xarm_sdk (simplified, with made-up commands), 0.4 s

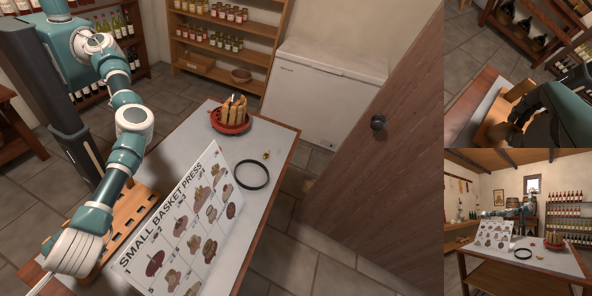R -430 -476 932, 0 0 -100, 0 100 0, 8, tips 15 32 125, 24 56 125, 7 55 126, -10 41 66, -21 39 60. Base. Camera -419 -841 1549, 64 27 -72, 46 -88 8
arm.set_servo_cartesian([-429.7, -476.0, 931.5, 179.7, 0.1, 180.0])
arm.set_gripper_position(72)
arm.move_thumb(15.4, 32.4, 124.7)
arm.move_index(23.6, 56.2, 125.5)
arm.move_middle(6.8, 54.9, 125.8)
arm.move_ring(-9.8, 40.5, 66.3)
arm.move_little(-21.4, 38.7, 59.7)
base.move(0.0, 0.0, 0.0)

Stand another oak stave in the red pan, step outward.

arm.set_servo_cartesian([-430.2, -476.3, 950.5, 179.8, 0.1, 180.0])
arm.set_gripper_position(0)
arm.move_thumb(16.7, 45.0, 120.6)
arm.move_index(22.8, 52.3, 123.7)
arm.move_middle(5.7, 48.5, 123.3)
arm.move_ring(-9.8, 40.5, 63.3)
arm.move_little(-20.4, 38.7, 56.7)
base.move(0.1, 0.0, 0.0)
